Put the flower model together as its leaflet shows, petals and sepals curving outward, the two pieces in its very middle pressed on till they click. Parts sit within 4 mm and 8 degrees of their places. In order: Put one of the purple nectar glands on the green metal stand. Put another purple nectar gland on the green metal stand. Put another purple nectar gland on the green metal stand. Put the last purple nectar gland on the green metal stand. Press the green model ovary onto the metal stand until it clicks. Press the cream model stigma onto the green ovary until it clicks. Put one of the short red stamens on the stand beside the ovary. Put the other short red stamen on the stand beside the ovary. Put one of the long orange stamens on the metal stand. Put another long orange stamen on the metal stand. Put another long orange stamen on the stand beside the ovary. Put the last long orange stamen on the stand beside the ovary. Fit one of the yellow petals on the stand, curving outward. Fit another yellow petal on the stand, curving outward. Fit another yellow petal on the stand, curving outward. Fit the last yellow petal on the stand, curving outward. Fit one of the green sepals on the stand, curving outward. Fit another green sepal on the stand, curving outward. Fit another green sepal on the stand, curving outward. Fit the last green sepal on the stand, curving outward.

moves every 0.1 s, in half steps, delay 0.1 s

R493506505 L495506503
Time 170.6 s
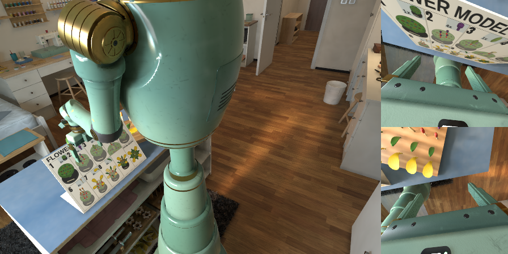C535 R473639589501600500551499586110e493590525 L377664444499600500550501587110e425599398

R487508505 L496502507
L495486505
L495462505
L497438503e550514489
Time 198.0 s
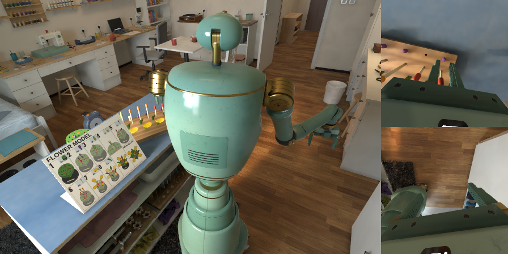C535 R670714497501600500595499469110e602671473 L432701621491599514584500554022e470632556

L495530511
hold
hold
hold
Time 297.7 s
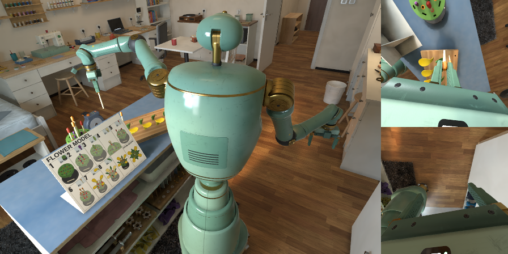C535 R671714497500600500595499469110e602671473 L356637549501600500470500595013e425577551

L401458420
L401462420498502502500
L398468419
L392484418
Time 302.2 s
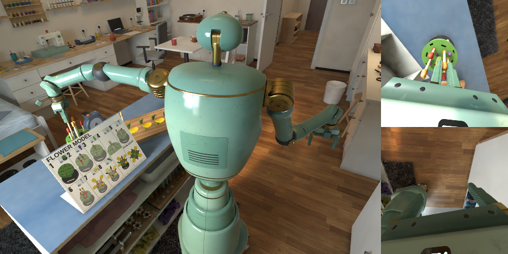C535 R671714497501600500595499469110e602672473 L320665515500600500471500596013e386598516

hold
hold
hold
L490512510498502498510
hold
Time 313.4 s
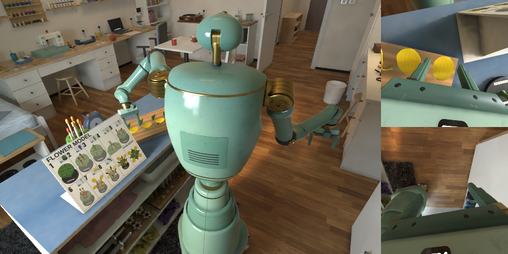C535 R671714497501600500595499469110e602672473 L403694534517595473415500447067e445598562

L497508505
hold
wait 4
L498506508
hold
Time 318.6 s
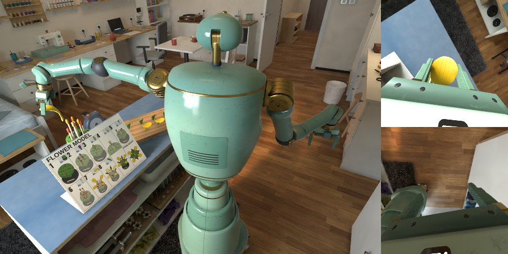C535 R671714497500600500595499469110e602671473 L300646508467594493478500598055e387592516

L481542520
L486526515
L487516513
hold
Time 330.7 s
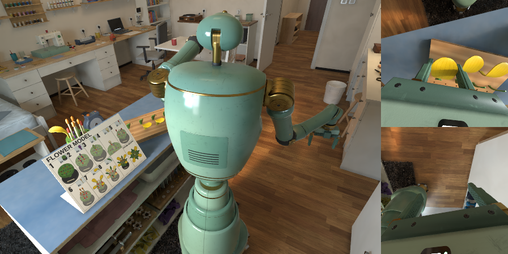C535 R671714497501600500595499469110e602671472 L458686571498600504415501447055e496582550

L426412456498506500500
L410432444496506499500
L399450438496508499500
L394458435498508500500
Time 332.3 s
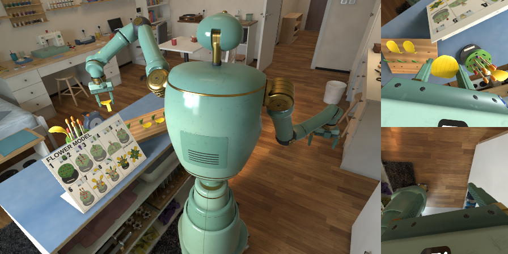C535 R671714497500600500595499469110e602671473 L377643517500600502405501468055e435556544

L387462431498508500500
L389462431498510500500
L387468429498510502500
L385480428498508502500
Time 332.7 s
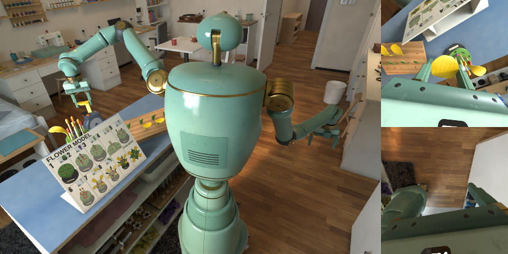C535 R671714497500600500595499469110e602672473 L355635502501600501403501474055e416558533

L390512434498508502500e423544450
L402548443498508502500e428570465
L434588466e450570484
L466618486500502502500
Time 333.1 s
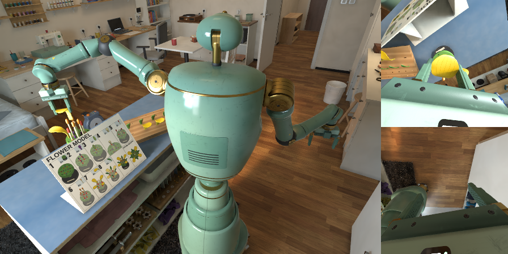C535 R671714497500600500595499469110e602671473 L335639489501600500402501479055e397570522

L486630497
L494626501
L495602503
L495572505
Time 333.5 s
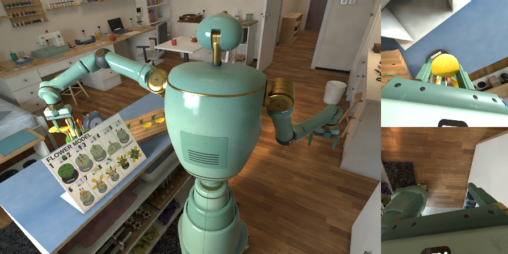C535 R671714497500600500595499469110e602671473 L334664487501600500402501479055e391584520

L495544505
L495524503
hold
L495508505
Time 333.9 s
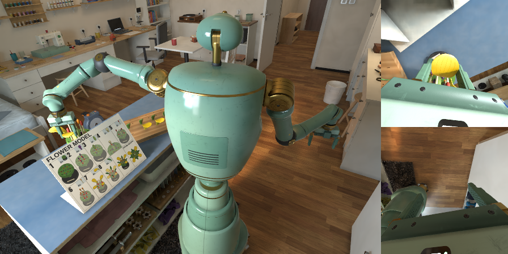C535 R671714497501600500595499469110e602671473 L333671487500600500402500479055e389588519

L497506505
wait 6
L495506503
L493506503
L491506502
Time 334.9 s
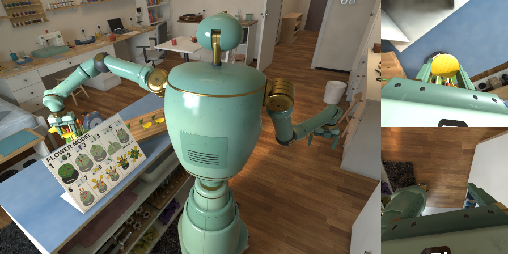C535 R671714497501600500595499469110e602671473 L334671488500600500402500479055e389588519

hold
hold
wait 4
L495504513
L494502519502502500500
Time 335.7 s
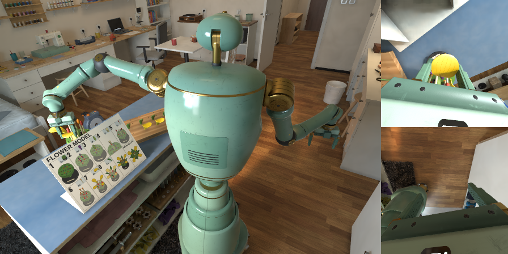C535 R671714497501600500595499469110e602671473 L333671487500600500402500479055e389588518

L494502517
hold
hold
hold
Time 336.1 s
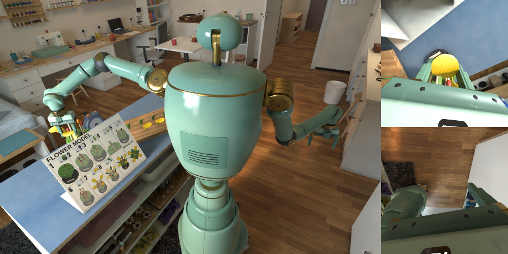C535 R671714497501600500595499469110e602671473 L333671490500600501402500480055e389588519

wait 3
L495508503
L495512505
L493514505
L495516503
L495518503
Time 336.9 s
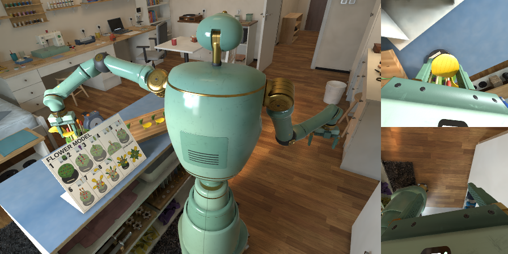C535 R671714497501600500595499469110e602671473 L333672490500600501402500480055e389588519

L495518503
L495518505
L495518505
L495518505
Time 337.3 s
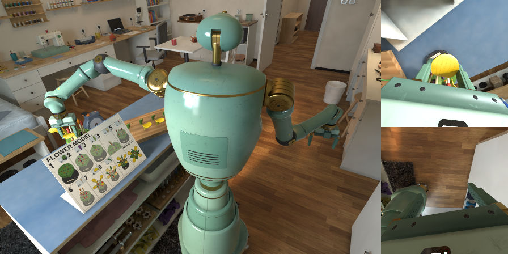C535 R671714497501600500595499469110e602671473 L333674490500600501402500480055e388590518

L495516503
L495516503
L495516505
L495512505
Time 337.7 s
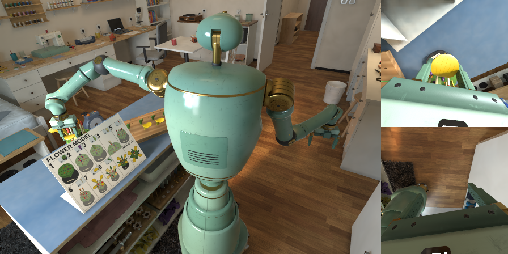C535 R671714497501600500595499469110e602671473 L333676490500600501402500480055e388591518

hold
hold
L495506503498500498511
hold
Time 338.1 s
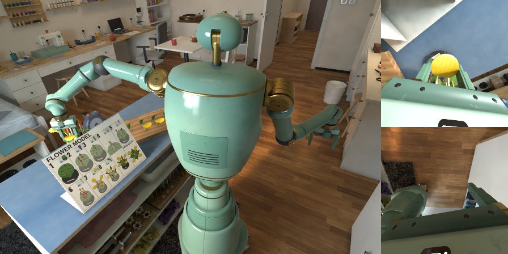C535 R671714497501600500595499469110e602671473 L333677490500600501402500480055e388591518

hold
hold
L497498505500500500500
L495482505
L495454505
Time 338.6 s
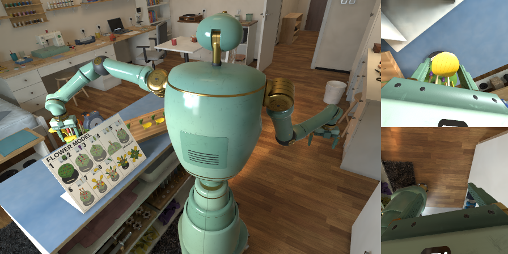C535 R671714497501600500595499469110e602671473 L333677490500600500402500480066e388591518

L495420505e524438520
L504396511
L522388519498496498500
L549404538497492497500
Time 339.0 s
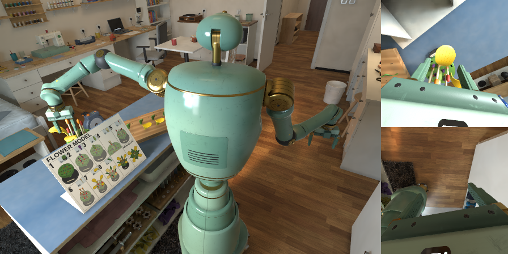C535 R671714497501600500595499469110e602671473 L333661490500600501402500480066e391583521

L579440557493490494500
L600474572491488494500
L608500576491488494500
L610514577492488492500e610458566
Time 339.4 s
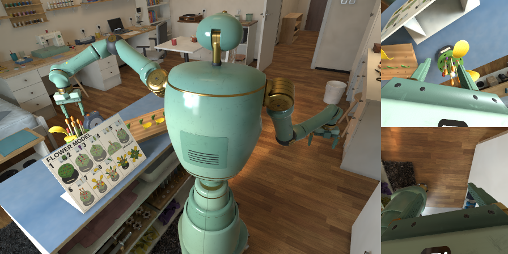C535 R671714497501600500595499469110e602671472 L348646500501600497404500473066e406571534

L612522575492488492500
L610524575491486494500
L610524577491486494500
L608524576489488493500
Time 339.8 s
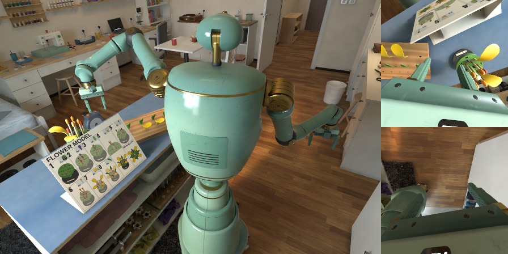C535 R671714497501600500595499469110e602672473 L369649513504600493406501466066e427568548

L608526574489488493500
L611528573491488494500e630484516
L612530575491486496500e630486505
L607538572491488496500e623494500
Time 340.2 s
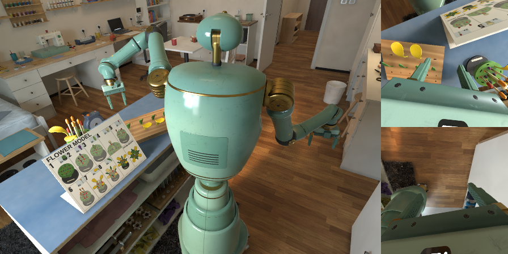C535 R671714497501600499595499469110e602672473 L395653530508599487410502456066e449569555

L601554570491488496500e610504496
L588576561493490496500
L565600548495492497500
L540618532497494497500
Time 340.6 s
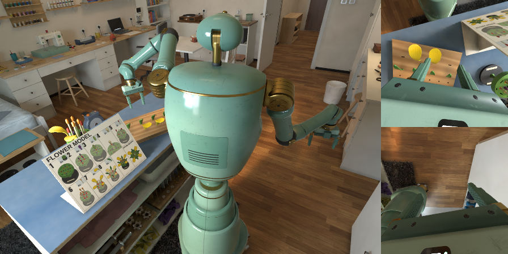C535 R671715497501600499595499469110e602671473 L414661542511598482414500449066e466574557

L519630517
L505618507
L499592504
L499562506
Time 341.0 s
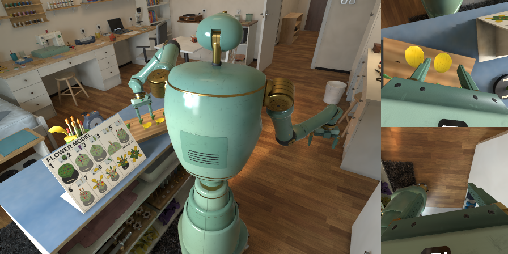C535 R671714497501600500595499469110e602671473 L421684547512597480416500446066e466590562

L499536506
L499520506
hold
hold
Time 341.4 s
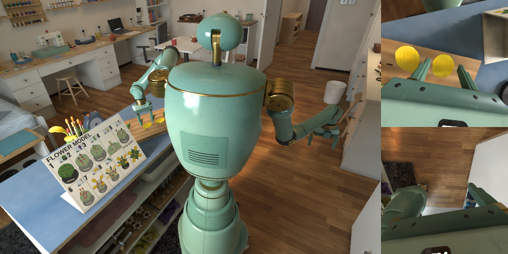C535 R671714497501600500595499469110e602671473 L421695547512597481416500446066e464596563

hold
hold
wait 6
L501520506
L499534506500500500500
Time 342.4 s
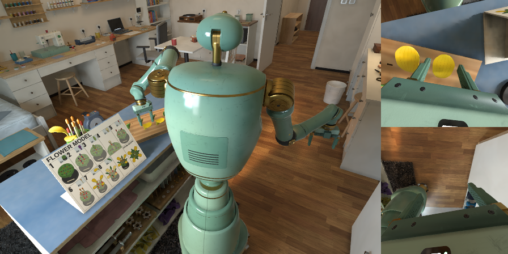C535 R671714497501600500595499469110e602671473 L421695547512597481416500446066e464596563

L499540506
L499538506
L499530504
L499518506502500500460
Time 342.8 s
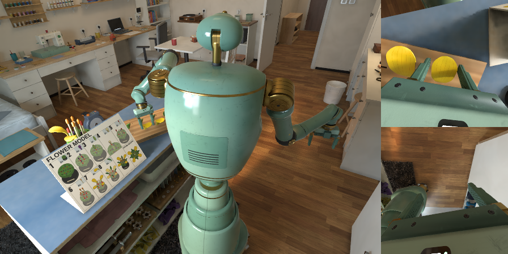C535 R671714497501600500595499469110e602671473 L421702547512597481416500446066e463601563

L499510506502500500460
L499506506500500500460
L499506506500500500490
L499502506500500500490
L499488506500500500490
